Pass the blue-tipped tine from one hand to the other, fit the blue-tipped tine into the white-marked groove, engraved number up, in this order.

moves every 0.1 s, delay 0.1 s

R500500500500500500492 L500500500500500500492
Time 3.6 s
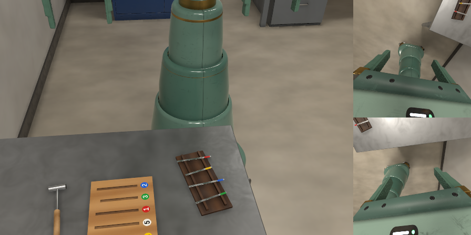C540 R449590436500600500402500479110e406516490 L555589451500600499402500479110e574546521

R503498498500502498500 L500500498499502501500
R507496494499505495482 L500500495497506503487
R511494489499508491500 L500500491495510505500
R514492486500510489487 L499501488494512506487
R516491484500512488500 L499501487493514507500
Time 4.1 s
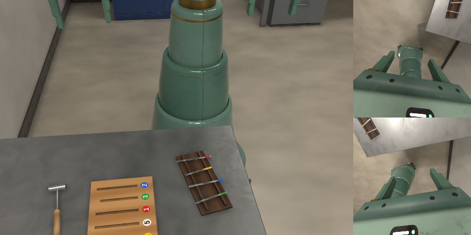C540 R453588432511599499401511490077e407516489 L555590447493600494401492493076e579546520

R516491484500512487488 L499501486492514507487
R516490484500512487500 L499500486491514507500
R516490484501512487488 L499500487491514506487
R516491484502511487500 L500500487491514506500
R516491484502511487487 L499500486490513506487
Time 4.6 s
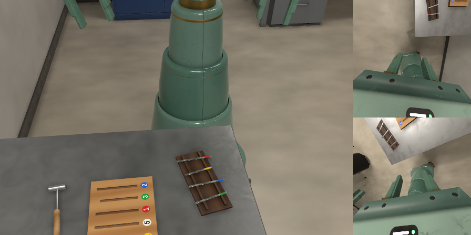C540 R462583423535594495407535513053e410518487 L554590440478596482404482523050e587545519

R516490484503511487500 L499501486490513505500
R515490484504511486488 L499500487490513505487
R515489484504511486500 L500499487489513505500
R516490484504510487496 L499499487488513504496
R516490484504510487500 L499500487488513503500
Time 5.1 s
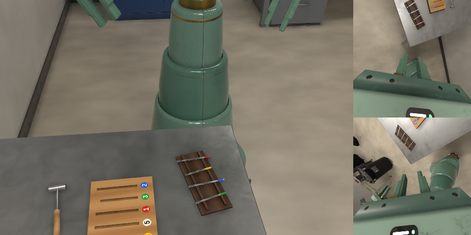C540 R471578413556582492424555534024e415520484 L554590432463588471415481549020e592544518

R515489484505510487500 L500501487488512503500
R515489484506509486500 L500500487488512504500
R515489485506508486500 L499499487487512503500
R515489484506508487500 L499499487486511502500
R515489484507508487500 L500499487486511502500
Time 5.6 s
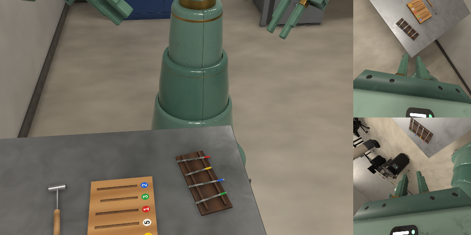C540 R479572404574566490448567553024e423522479 L553591424451578461430492571020e595543517

R515489485508508486500 L500499487486510502500
R515489484508507486500 L500499487486510502500
R513490486507506488500 L499499489488509502500
R511491489506505490500 L499499491490507501500
R507494494504503494500 L499499495493505501500
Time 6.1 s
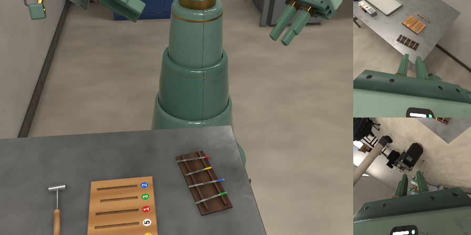C540 R487567396587548488472568568024e434522472 L553590418441566453444508582020e594541514

L500500499496502500500
R500500500
R499500500
hold
hold
L500499501
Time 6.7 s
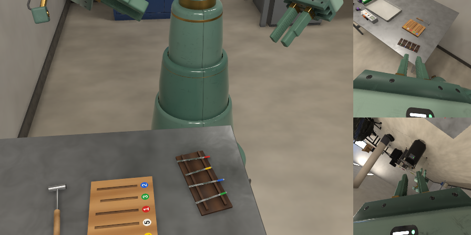C540 R487566395588547488474568569024e435522472 L553590417440564452445511583020e594541514

hold
Re498503501 Le500503500
L500499500
Re496506501 Le502506500
Re494508502 Le503508500
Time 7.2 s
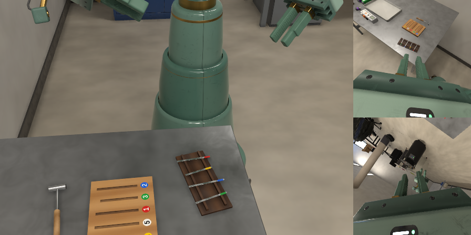C540 R487566395588547488474568569024e434523472 L553590417440564452445511583020e594543515

R500499501e494509502 Le503510500
Re494508501 Le503509500
Re494509501 L500499500e504510500
Re494510501 Le504512500
Re493511501 Le504513500
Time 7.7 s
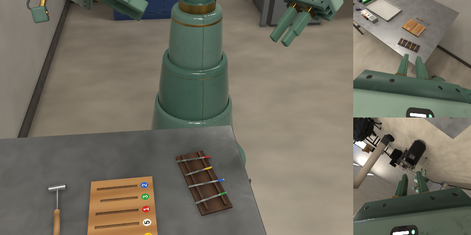C540 R487566396588547488474568569024e431528473 L553590417440564452445511583020e596549515

Re493511501 Le504514500
R500499501500500499500e493512500 Le504515499
Re492512500 Le505515499
Re492513500 Le505516498
Re493513499 L500499500e505517498
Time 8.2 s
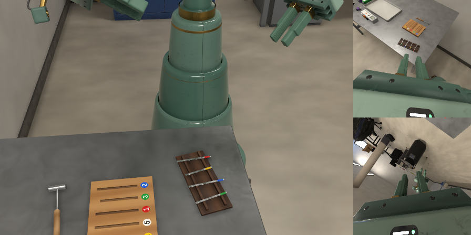C540 R487566396588546487474568569024e426535473 L553590417440564452445511583020e599557515

Re493514499 Le505517497
Re493514499 Le506517497
Re493513498 Le506517496
Re493513498 Le505517495
Re494514498 Le505517495
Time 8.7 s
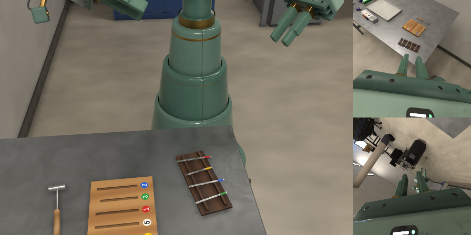C540 R487566396588546487474568569024e422542472 L553590417440564452445511583020e602567513

Re494514498 Le505516495
Re495513497 Le505515494
Re495512497 L500499500e505515494
Re495512497 Le505515493
Re495512497 Le505515493
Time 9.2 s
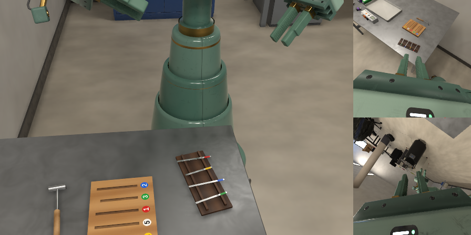C540 R487566396588546487474568569024e419550471 L553590417440564452445511583020e605576510

Re495512497 Le505515493
Re496513496 Le505515492
Re496513496 Le505515492
Re496513496 Le505514491
Re496512496 Le506513491
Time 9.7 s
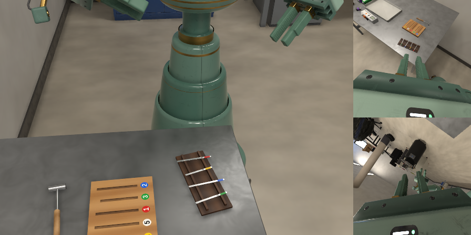C540 R487566395588546487474568569024e417557469 L553590417440564452445511583020e608584506

Re496512496 Le505513491
Re497512496 Le505513490
R499499501e497512495 Le505513490
Re497512495 Le505513490
R500500500e498512495 Le505512489
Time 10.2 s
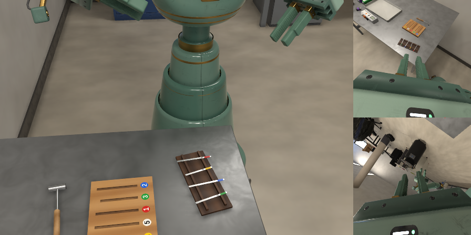C540 R487566396588546488474568569024e415563466 L553590417440564452445511583020e611591501

Re498512494 Le505512489
Re498512494 Le506511488
Re498513494 Le506511488
Re498513494 Le505511488
Re499511494 L500500500e504510489
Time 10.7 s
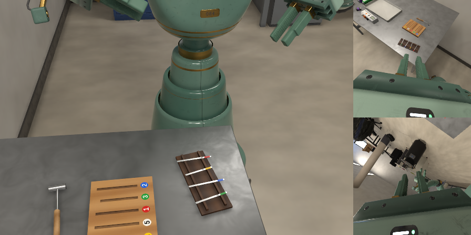C540 R487566395588546488474568569024e414570463 L553590417440564452445511583020e614598495

Re499509495 Le504508490
Re499508496 Le504506492
R500501501e499508496 Le503506493
Re499507497 Le503505493
Re500506497 Le503505494
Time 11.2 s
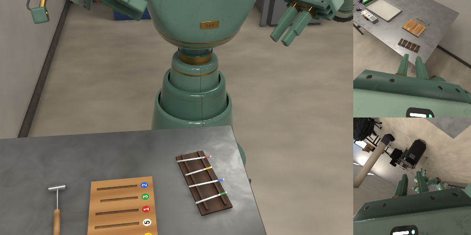C540 R487566395588546488474568569024e413574461 L553590417440564452445511583020e616602490

Re500505497 Le502504495
hold
Re500504498 Le501503497
hold
R500501500 L500501500
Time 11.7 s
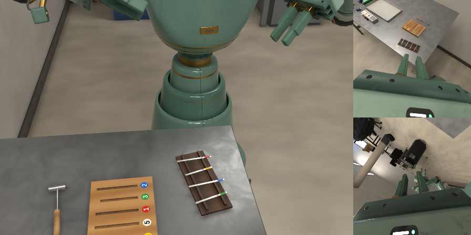C540 R487567396588546488474568569024e413576460 L553590417440564452445511583020e617603488

hold
R500500501
hold
hold
R500501501e499502499 L500501500e503501499
R500504501e498504499 L500505500e510499498
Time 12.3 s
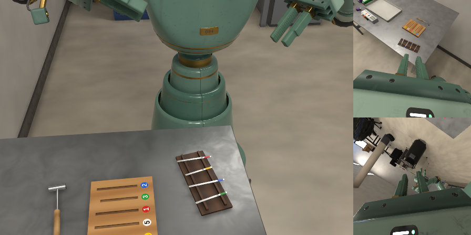C540 R487567396588546488474568569024e413577459 L553590417440564452445511583020e617603488

R500510499e497507499 L500510500e516500499
R500516499e496512499 L501515500501500501500e517503498
R500521500e496518499 L500521500e517509498
R500525499501500500500e495521499 L500525499e515513498
R500526499e495521499 L500525499e513515498
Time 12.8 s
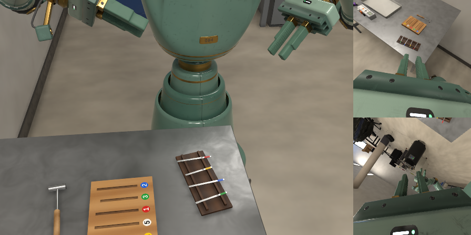C540 R487577395588546488474567569024e411584459 L553601417440565453445509583020e626607487

R500522500e496520499 L500522501500500500500e511515497
R500520501e496520498 L501519501e510514496
R500520501e496520498 L500519501e509515495
R500521500e496520498 L500520500e508516495
R500521500e496520498 L500521500e508516496
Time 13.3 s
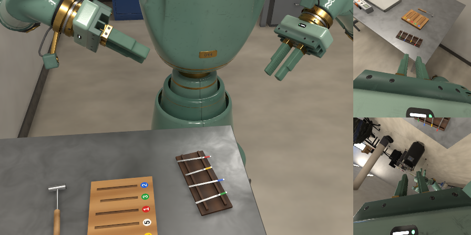C540 R487589395588546488474567569024e409596458 L553613417440565453445509583020e631615485

R500519501e496519498 L500519500e508515495
R500519501e496519498 L500519501e508516495
R499519500e496519498 L500519501e508516495
R500519500e496519498 L500519500e507516494
R500518501e496519498 L500518500e507516494
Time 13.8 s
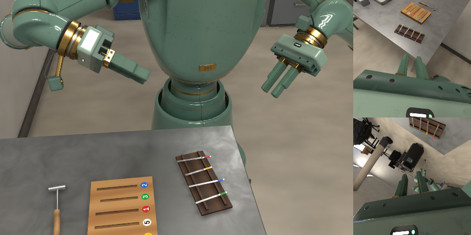C540 R487600394588546488474567569024e406606457 L553624417440565453445509583020e636624482

R500518501e496519498 L500519501e508515494
R500519502e496519498 L500519501e508515494
R500519502e495518499 L500519501e508514494
R499517501e496517499 L500517501e508513494
R499513501e496516498 L500513502499500500500e508510493
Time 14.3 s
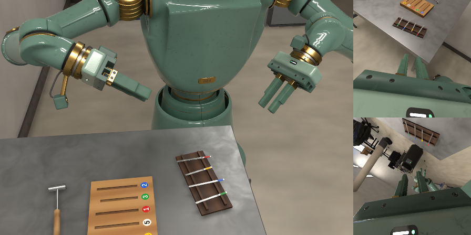C540 R487611395588546488474567569024e404616456 L553635417440565453445509583020e640632478

R500508502499500500500e497513498 L499508502e508505492
R500502502 Le505499495
L500499501
R500499502
hold
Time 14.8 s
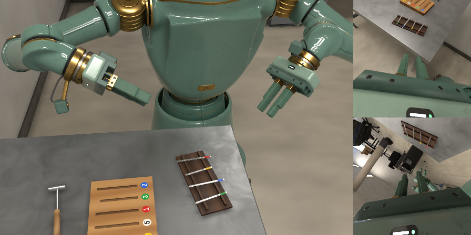C540 R487612396588546487474568568024e403619456 L553636417440564452445510583020e642633476

hold
L495496489501502498500
R500500501 L490492476502504497500
L485490466504505496500
L481489461505506495500
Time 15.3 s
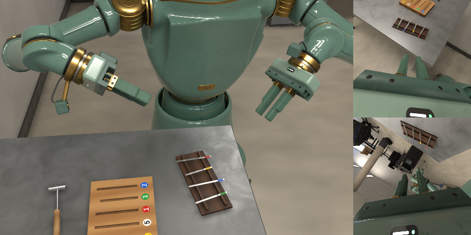C540 R487613395588546487474568569024e403619456 L549634408440568458450509586020e635629468

L475489460504506494500
L470491462504506495500
L466495464504506495500
L462499467504506495500
L459504471504507495500
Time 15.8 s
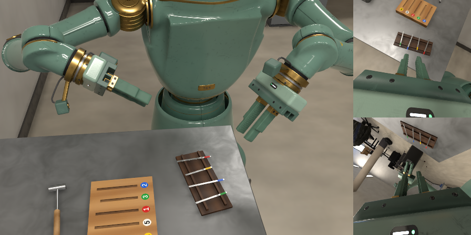C540 R487613395588546488474568569024e403619456 L532630387443578473462505593020e609617450

L459510475504507495500
L466518482503505496500
L474523488503504496500
L485523493502503497500
L494519498501502498500
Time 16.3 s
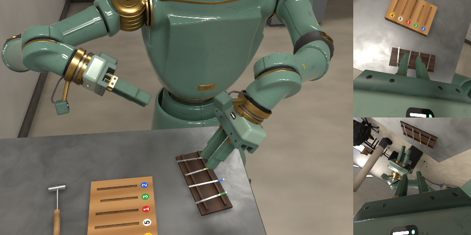C540 R487613395588546488474568569024e403619456 L515640378447583485473500596020e581611446

L499511500500501499500
hold
hold
hold
L503506500500500500494
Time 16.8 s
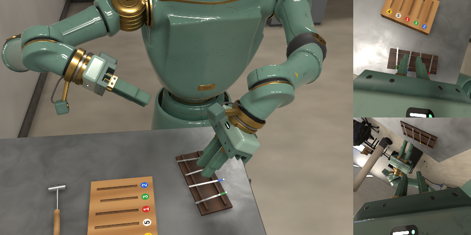C540 R487613395588546488474568569024e403619456 L515643378448584486474500597020e580612446

L504512499
L504515499500500499500
L503515500
L502512501
L501509500
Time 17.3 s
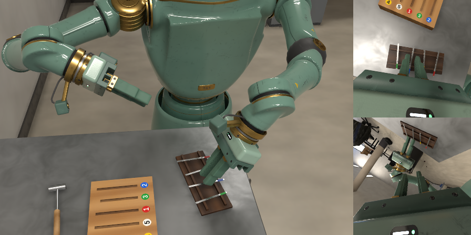C540 R487613395588546488474568569024e403620456 L517650377448584486474500597014e581617447

L501506500
L500504501
hold
hold
L500499500501500500486
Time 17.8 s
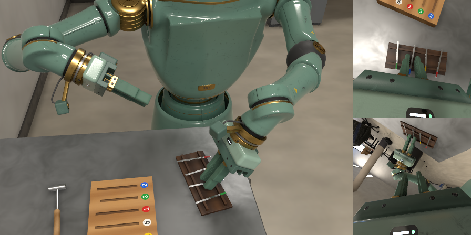C540 R487613395588546488474568569024e403619456 L517653377448584486474500597014e581618447

hold
hold
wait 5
L500499502
hold
hold
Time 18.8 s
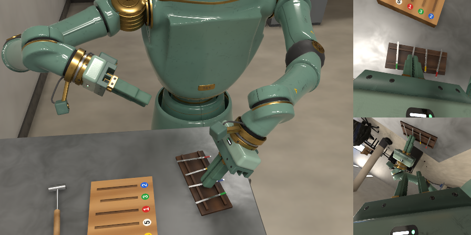C540 R487613395588546488474568569024e403620456 L517653377448585486474500597002e581618447

hold
R500500501499500499500 L500494501500498502500
R500502500497501499500 L500488501502496504500
R501503500496501498500 L499487501505494507500
R501505500495501498500 L498488501508491511500
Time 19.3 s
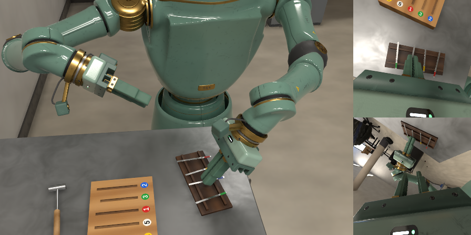C540 R487614395588545486475570567024e402620457 L517649377445583486470496595002e583617447

R502506499494502498500 L498489501510490513500
R502505499493502497500 L499488502510490512500
R502505499493502497500 L499488502510490512500
R503505499494502498500 L499489502511491513500
R504504498494502498500 L499489502511491512500
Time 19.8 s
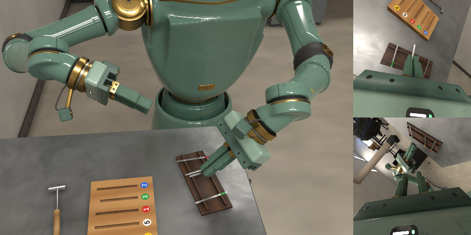C540 R488617394590539478481579559024e400622462 L516643378430570489457470585002e587620447

R504504497494502497500 L499488503512492512500
R504503497494502497500 L499488503512493512500
R505502497494502498500 L499489503512493512500
R505502497494502498500 L500488504513493512500
R505502497494502498500 L500488504513493512500
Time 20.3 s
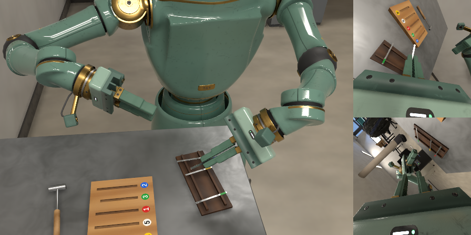C540 R491619392590532471486585550024e400624463 L515637379417555492455442568002e591624448

R505501496494502498500 L499488504514494511500
R506501496494502498500 L500488504514495511500
R506501496494502498500 L500489504514496512500
R506501496494502498500 L500489504514496512500
R505500496494503499500 L500488504514496511500e506504502
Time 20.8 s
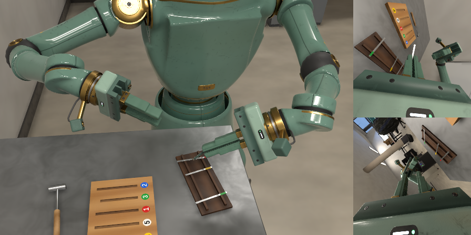C540 R494620390590524464491591540024e401628463 L515631381407537496465417544002e593628449

R505500496494503499500 L499488505515497511500
R506500497494503498500 L499488506515498511500
R506501496494503498500 L498489505515498511500
R506500496494502499500 L496489504515499511500
R505500496494502499500 L495490504515500511500
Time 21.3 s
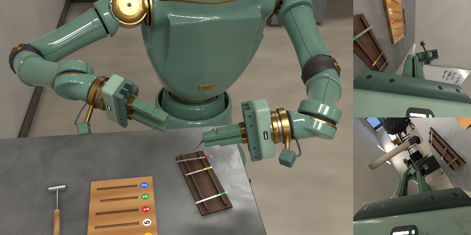C540 R497621387589517457496595530024e402631462 L515625383402518499482403516002e594631450

R505500496494503498500 L493490504515500510500
R505499496494503498500 L492492504515500510500e489510502
R505499497495503499500 L493495503514501509500e487509502
R504499498495502499500 L493497502512501507500e490505501
R503499498496502499500 L495497501508501505500e494503500
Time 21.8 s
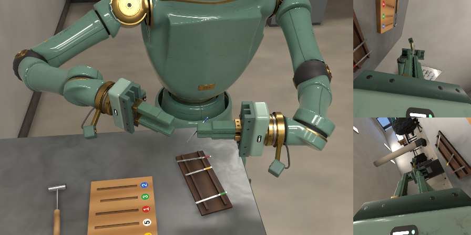C540 R500621385587510451499598519024e404634461 L511621385400500502500401488002e589635451

R502499499 L497497501505501504500e496502500
R501499500
hold
hold
hold
R505501498499500500490
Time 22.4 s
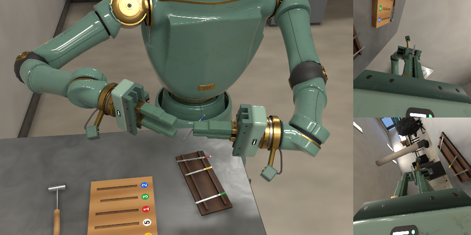C540 R501621384586508450500599517024e404635461 L510620385400495503504402481002e588635451

R509501495
R511501493
R510501493
R509501495
R507501497
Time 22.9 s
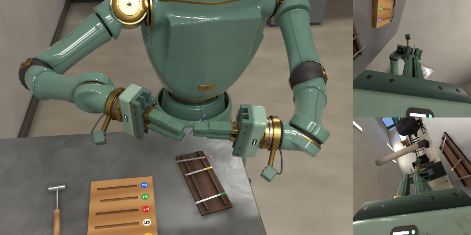C540 R505622381586508450500599516014e409638456 L510621385400495503504402481002e588635451

R504500498
R503500499
hold
hold
hold
